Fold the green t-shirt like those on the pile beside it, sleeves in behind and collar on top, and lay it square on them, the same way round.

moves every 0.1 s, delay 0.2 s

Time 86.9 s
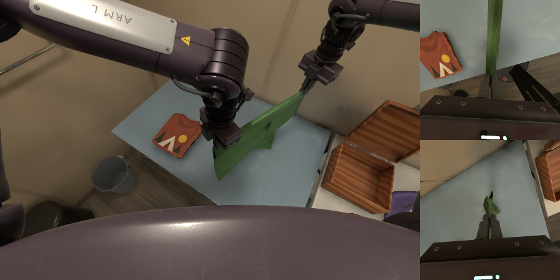C560 R585615369500600500557500418004e600525297 L505615314500600500557500418003e437516303

R493509508 L492510508
R492509508 L493510508
R492510509 L492510508
R492510509 L492510508
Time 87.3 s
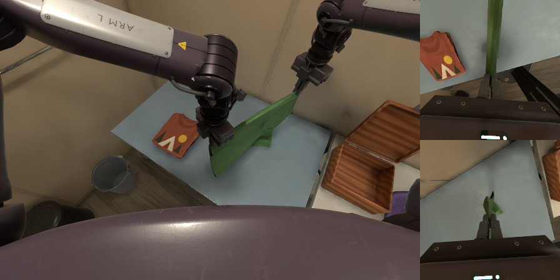C560 R582620373500600500557500418004e596529301 L503620318500600500557500418003e435519304

R492509508 L492510509
R493509508e487515512 L492510509
R493510508 L493510508
R493510507 L492510508
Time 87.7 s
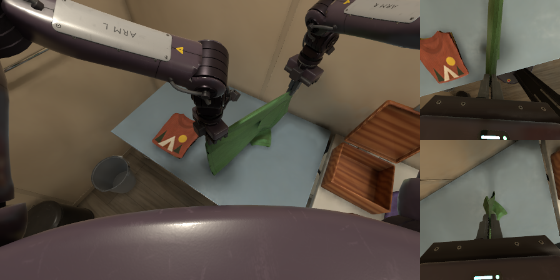C560 R579624378500600500557500418004e591533306 L500625322500600500557500418003e434522305

R492509508 L492510508
R492509508 L492510508
R492510508 L492510508
R493510508 L492510508
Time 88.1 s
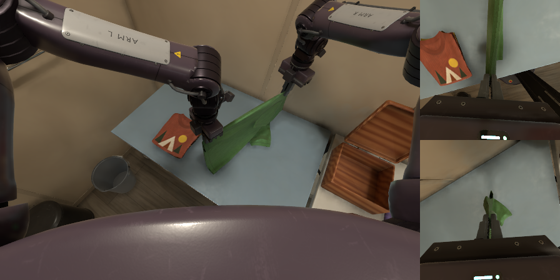C560 R576629382500600500557500418004e585537309 L497630326500600500557500418003e433525306

R493509507 L492510508
R493509507e478520510 L493510508e504504502
R494509507 L493509508e504504502
R494509506 L493508507
